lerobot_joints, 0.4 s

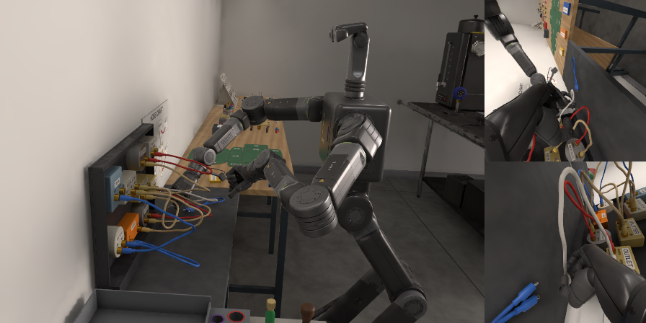R joints 85 23 -117 73 101 -15 -51, 589 -48 856, 47 -4 -88, 8 100 0, 0, tips 18 36 106, 19 54 108, 7 43 67, -9 40 60, -21 39 55. L joints 49 57 -68 138 32 -48 -19, 391 100 983, 72 0 -70, -1 100 -1, 13, tips 17 -28 106, 17 -67 108, 6 -43 74, -10 -40 66, -21 -39 60. Torso joints 347. Base. Camera 309 1445 1513, 3 -96 -29, -100 -4 4
{"right_j1.pos": 84.6, "right_j2.pos": 23.3, "right_j3.pos": -117.5, "right_j4.pos": 73.3, "right_j5.pos": 101.2, "right_j6.pos": -14.6, "right_j7.pos": -51.4, "right_grip.pos": 0, "right_thumb_x.pos": 17.5, "right_thumb_y.pos": 35.6, "right_thumb_z.pos": 105.9, "right_index_x.pos": 18.9, "right_index_y.pos": 53.5, "right_index_z.pos": 107.7, "right_middle_x.pos": 6.5, "right_middle_y.pos": 43.4, "right_middle_z.pos": 67.4, "right_ring_x.pos": -9.4, "right_ring_y.pos": 40.2, "right_ring_z.pos": 60.4, "right_little_x.pos": -21.1, "right_little_y.pos": 39.5, "right_little_z.pos": 54.6, "left_j1.pos": 49.3, "left_j2.pos": 57.5, "left_j3.pos": -68.4, "left_j4.pos": 137.7, "left_j5.pos": 32.3, "left_j6.pos": -47.9, "left_j7.pos": -19.1, "left_grip.pos": 13, "left_thumb_x.pos": 17.3, "left_thumb_y.pos": -27.6, "left_thumb_z.pos": 106.2, "left_index_x.pos": 17.2, "left_index_y.pos": -67.0, "left_index_z.pos": 107.9, "left_middle_x.pos": 6.4, "left_middle_y.pos": -43.4, "left_middle_z.pos": 74.1, "left_ring_x.pos": -9.7, "left_ring_y.pos": -40.2, "left_ring_z.pos": 65.8, "left_little_x.pos": -21.5, "left_little_y.pos": -38.7, "left_little_z.pos": 59.6, "t1.pos": 347.2, "forward.pos": 0.0, "left.pos": 0.0, "turn_left.pos": 0.0}

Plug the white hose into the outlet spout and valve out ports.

{"right_j1.pos": 88.9, "right_j2.pos": 31.5, "right_j3.pos": -109.2, "right_j4.pos": 83.1, "right_j5.pos": 107.6, "right_j6.pos": -23.8, "right_j7.pos": -66.5, "right_grip.pos": 0, "right_thumb_x.pos": 18.5, "right_thumb_y.pos": 46.5, "right_thumb_z.pos": 101.2, "right_index_x.pos": 20.8, "right_index_y.pos": 43.6, "right_index_z.pos": 102.0, "right_middle_x.pos": 6.6, "right_middle_y.pos": 44.5, "right_middle_z.pos": 63.5, "right_ring_x.pos": -9.7, "right_ring_y.pos": 41.3, "right_ring_z.pos": 56.7, "right_little_x.pos": -21.2, "right_little_y.pos": 40.8, "right_little_z.pos": 51.9, "left_j1.pos": 49.2, "left_j2.pos": 57.5, "left_j3.pos": -68.4, "left_j4.pos": 137.6, "left_j5.pos": 32.1, "left_j6.pos": -47.8, "left_j7.pos": -19.2, "left_grip.pos": 13, "left_thumb_x.pos": 17.3, "left_thumb_y.pos": -27.6, "left_thumb_z.pos": 106.2, "left_index_x.pos": 17.0, "left_index_y.pos": -67.5, "left_index_z.pos": 107.9, "left_middle_x.pos": 5.7, "left_middle_y.pos": -43.8, "left_middle_z.pos": 74.7, "left_ring_x.pos": -9.8, "left_ring_y.pos": -40.1, "left_ring_z.pos": 65.8, "left_little_x.pos": -21.2, "left_little_y.pos": -38.7, "left_little_z.pos": 59.7, "t1.pos": 348.1, "forward.pos": 0.1, "left.pos": -0.1, "turn_left.pos": 0.0}
